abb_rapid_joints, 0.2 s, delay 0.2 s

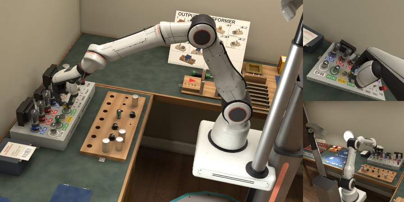R joints -5 26 92 -28 30 21, 767 51 130, 2 -1 -100, 99 -15 2, 4, tips 21 48 176, 23 84 178, 9 64 89, -14 60 80, -31 59 72. Torso joints 516. Base. Camera 232 1339 1152, 10 -81 -58, -98 -19 9
MoveAbsJ [-5.2,25.6,92.4,-27.8,30.3,21.4], vmax, fine, tool0;
g_MoveTo 4.4;
Set_thumb [21.4,48.5,175.7];
Set_index [23.1,84.3,177.6];
Set_middle [9.4,64.1,88.9];
Set_ring [-14.1,60.3,79.9];
Set_little [-31.0,58.9,72.2];
Set_torso [515.5];
Set_base [0.0,0.0,0.0];

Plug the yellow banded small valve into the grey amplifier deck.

MoveAbsJ [-6.2,27.4,91.5,-29.5,29.1,24.9], vmax, fine, tool0;
g_MoveTo 0.0;
Set_thumb [24.4,69.5,168.7];
Set_index [25.4,63.2,170.0];
Set_middle [9.4,64.1,88.7];
Set_ring [-15.1,61.3,78.9];
Set_little [-31.0,59.9,72.2];
